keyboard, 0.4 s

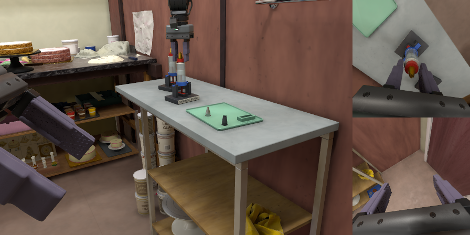R -108 126 242, 73 68 2, 4 -2 -100, 94. L 10 162 1159, 0 100 0, -91 0 42, 35. Base. Camera 330, -1 33 94, 100 4 0

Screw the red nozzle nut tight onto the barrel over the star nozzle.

L> q7 x8
